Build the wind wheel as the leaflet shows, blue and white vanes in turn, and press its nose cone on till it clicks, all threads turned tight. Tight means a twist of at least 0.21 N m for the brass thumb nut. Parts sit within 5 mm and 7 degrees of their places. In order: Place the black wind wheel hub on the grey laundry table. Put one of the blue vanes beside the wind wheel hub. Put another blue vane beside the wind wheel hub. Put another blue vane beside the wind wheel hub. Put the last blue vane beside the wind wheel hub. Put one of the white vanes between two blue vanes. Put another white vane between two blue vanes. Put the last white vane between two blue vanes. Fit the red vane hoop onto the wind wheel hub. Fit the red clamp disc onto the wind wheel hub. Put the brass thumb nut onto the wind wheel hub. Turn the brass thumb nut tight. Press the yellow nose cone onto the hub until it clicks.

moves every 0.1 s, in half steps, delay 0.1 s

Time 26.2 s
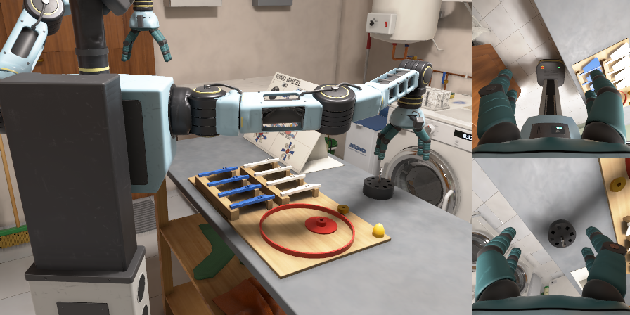C522 R613601507500600500400500505104t519440631i519560631m481560631r481440631e551558464 L429544568500600500600500495111t519566631i519434631m481434631r481566631e377510515

R460532557
R476542528
R489540509
R494528502
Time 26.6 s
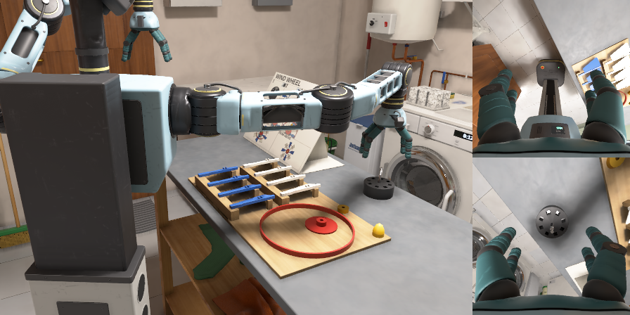C522 R606604519500600499400500505104t519440631i519560631m481560631r481440631e551558467 L429544568500600500600500495111t519566631i519434631m481434631r481566631e377510515

hold
hold
hold
R498498498
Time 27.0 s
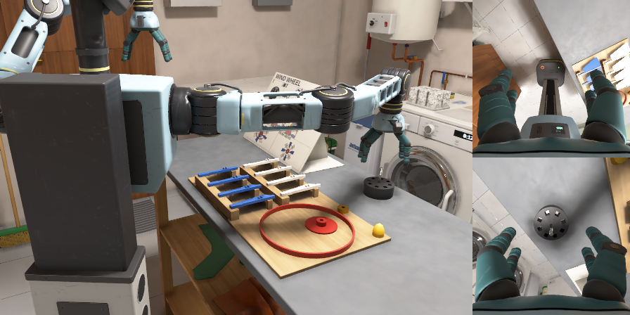C522 R606608519500600500400500505104t519440631i519560631m481560631r481440631e551559466 L429544568500600500600500495111t519566631i519434631m481434631r481566631e377510515

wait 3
R496506498
R496514498
R496530498
R498546500
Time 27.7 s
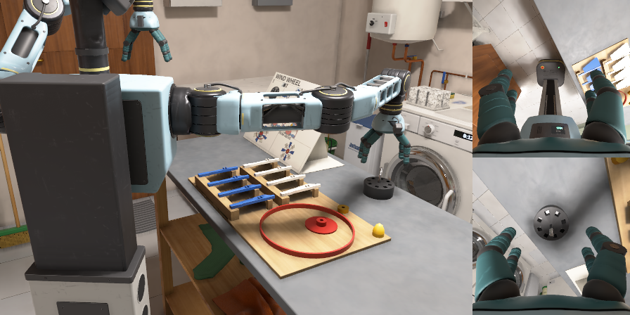C522 R606609519500600500400500505104t519440631i519560631m481560631r481440631e551559466 L429544568500600500600500495111t519566631i519434631m481434631r481566631e377510515

R498562500
R498572500
R496578498
R496578496
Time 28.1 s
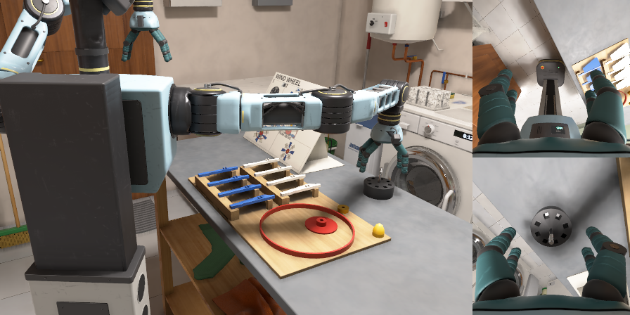C522 R606618520500600500400500505104t519440631i519560631m481560631r481440631e551560467 L429544568500600500600500495111t519566631i519434631m481434631r481566631e377510515

R496570496
R498556498
R498540498502500498500
R498524498
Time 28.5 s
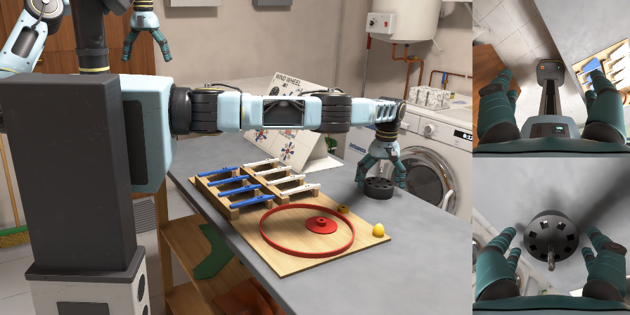C522 R606629520500600500400500505104t519440631i519560631m481560631r481440631e551561468 L429544568500600500600500495111t519566631i519434631m481434631r481566631e377510515

R496512498
hold
hold
R498498498
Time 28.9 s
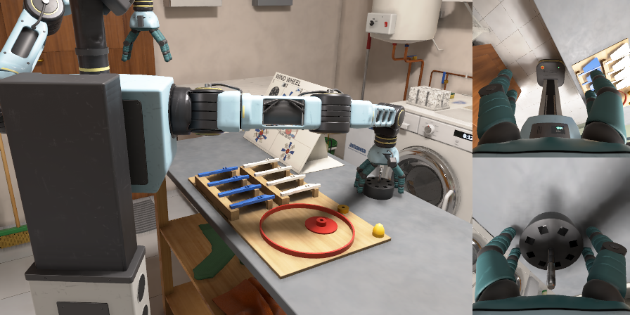C522 R606633520500600500400500505104t519440631i519560631m481560631r481440631e551562468 L429544568500600500600500495111t519566631i519434631m481434631r481566631e377510515

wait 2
Rt500506500i500495500m500494500r500506500
Rt500513500i500489500m500488500r500512500
Ri500489500r500512500
Rt500512500i500489500m500489500r500511500
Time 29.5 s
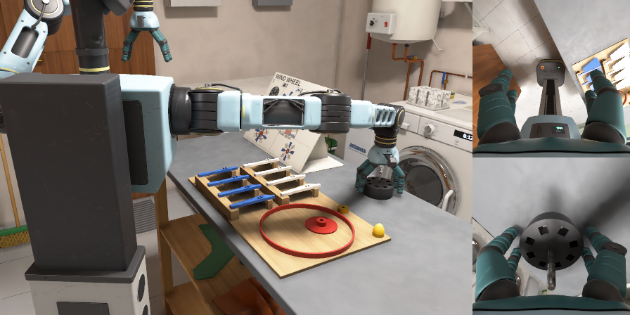C522 R606633520500600500400500505094t519445631i519556631m481555631r481445631e551562468 L429544568500600500600500495111t519566631i519434631m481434631r481566631e377510515

Rt500511500i500489500m500489500r500511500
Rt500501500i500500499m500499500r500501500
Rt500512500i500483500m500482500r500517500
Rt500524498i500464496m500464495r500535495
Rt500534494i500451489m500450488r500548488
hold
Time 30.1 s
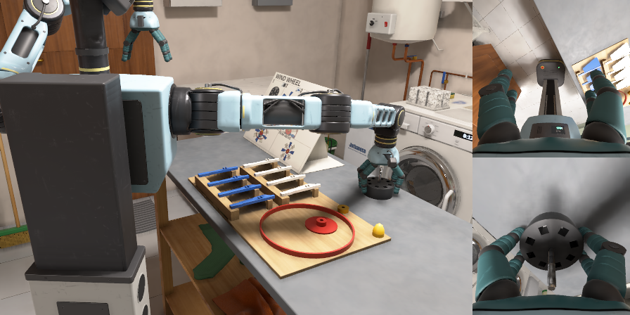C522 R606633520500600500400500505076t519455631i519547631m481546631r481455631e551562468 L429544568500600500600500495111t519566631i519434631m481434631r481566631e377510515

hold
Ri500452488
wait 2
R496494498
R496488498
R496476498
R496462498
R496442498
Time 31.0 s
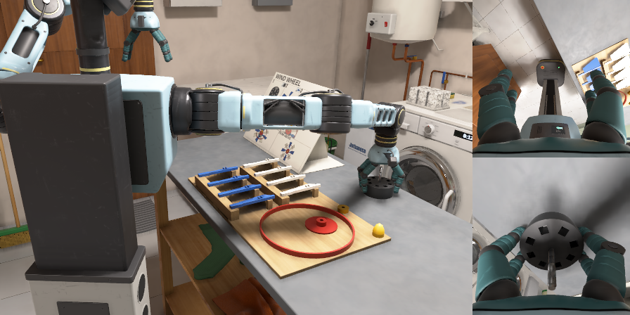C522 R606632520500600500400500505074t520456631i519546631m481545632r481456632e551561468 L430544568500600500600500495111t519566631i519434631m481434631r481566631e377510515

R496424498
R496410498
R496406498
R496412498
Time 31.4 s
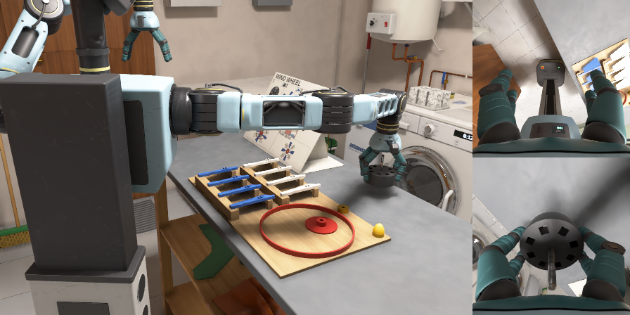C522 R606621520501600501400501505074t520456631i519546631m481545632r481456632e551560466 L429544568500600500600500495111t519566631i519434631m481434631r481566631e377509515

R496420496
R496438496
R496454498
R496472498
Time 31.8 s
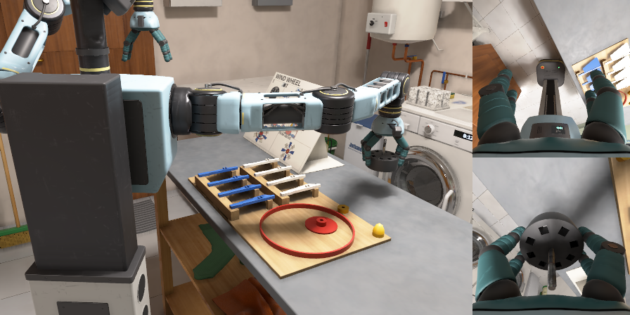C522 R606611520500600501400500505074t520456631i519546631m481545632r481456632e551559465 L430544568500600500600500495111t519566631i519434631m481434631r481566631e377510515

hold
hold
R496492498
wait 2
R496494498 B501502497
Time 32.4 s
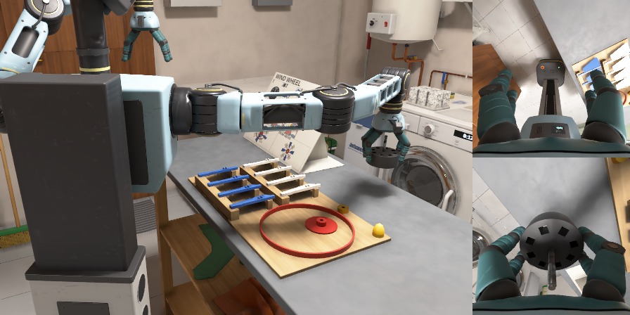C522 R606608520500600500400500505074t520456631i519546631m481545632r481456632e551558466 L430544568500600500600500495111t519566631i519434631m481434631r481566631e377510515

B505508489
B512516476
Ri501452488m501452487r501546487 B519525463
B524533452
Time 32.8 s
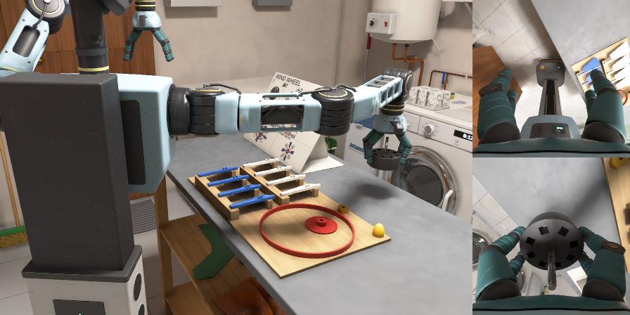C522 R606608515500600501400500509074t520456631i519546631m481545632r481456632e548558464 L431544569500600500600500492111t519566631i519434631m481434631r481566631e376510519

Ri501452488m501452487r501546487 B529540442
Ri501452488m501452487r501546487 B534545433
Ri501452488m501452487r501546487 B538548427
Ri501452488m501452487r501546487 B540551423
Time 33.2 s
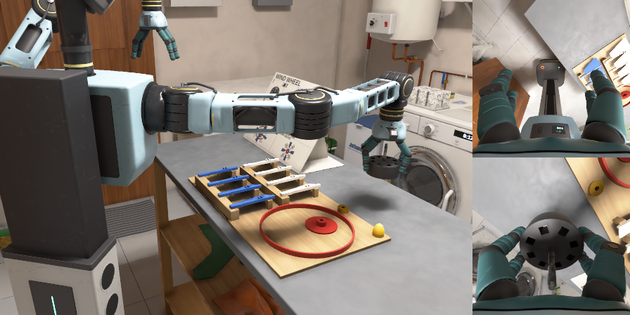C522 R599608498501600500403500525074t520456631i519546631m481545631r481456631e534558456 L435544580500600500597500476111t519566631i519434631m481434631r481566631e373510539

Ri501452488m501452487r501546487 B541552421
Ri501452488m501452487r501546487 B541552421
Ri502452488m502452487r502546487 B539550424
Ri502452488m502452487r502546487 B536547429
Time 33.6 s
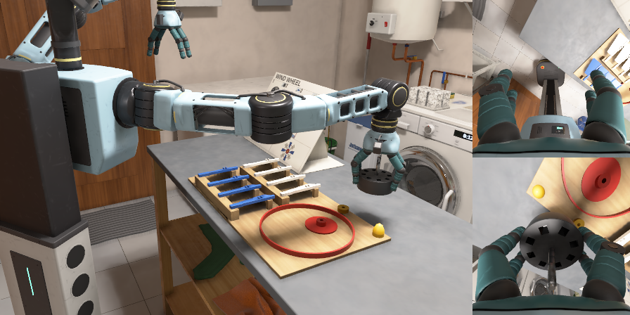C522 R585608476500600500411500546074t520456631i519546631m481545631r481456631e513558450 L444544593500600500589500454111t519566631i519434631m481434631r481566631e375510567

Ri502452488m502452487r502546487 B533543436
Ri502452488m502452487r502546487 B528537445
Ri502452488m502452487r502546487 B523530455
Rt498531494i502452488m502452487r502546487 B516523466
